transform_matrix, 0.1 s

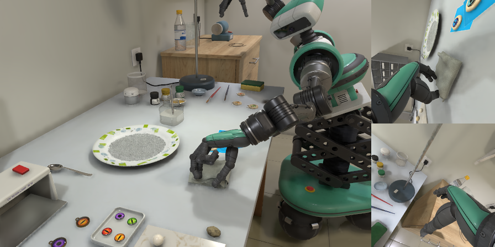R 522 28 323, 0 0 -100, 100 0 0, 96, tips 15 -12 123, 21 106 124, 4 106 125, -13 107 122, -28 104 102. L 377 891 20, 23 53 -82, -97 21 -14, 30, tips 15 -25 125, 24 -70 125, 6 -70 126, -10 -40 64, -22 -39 56. Camera 210 1420 414, 35 -84 -42, -93 -37 -3
right matrix: 0.001 1.000 -0.001 0.522 1.000 -0.001 0.000 0.028 0.000 -0.001 -1.000 0.323; gripper: 0.096; thumb: 0.015 -0.012 0.123; index: 0.021 0.106 0.124; middle: 0.004 0.106 0.125; ring: -0.013 0.107 0.122; little: -0.028 0.104 0.102
left matrix: -0.095 -0.969 0.229 0.377 -0.824 0.206 0.528 0.891 -0.559 -0.138 -0.818 0.020; gripper: 0.030; thumb: 0.015 -0.025 0.125; index: 0.024 -0.070 0.125; middle: 0.006 -0.070 0.126; ring: -0.010 -0.040 0.064; little: -0.022 -0.039 0.056

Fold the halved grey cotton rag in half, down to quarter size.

right matrix: 0.000 1.000 0.000 0.521 1.000 0.000 0.000 0.028 0.000 0.000 -1.000 0.323
left matrix: -0.095 -0.969 0.230 0.377 -0.823 0.206 0.529 0.891 -0.560 -0.139 -0.817 0.028; gripper: 0.035; thumb: 0.015 -0.022 0.124; index: 0.023 -0.072 0.125; middle: 0.006 -0.071 0.126; ring: -0.010 -0.041 0.065; little: -0.022 -0.040 0.058
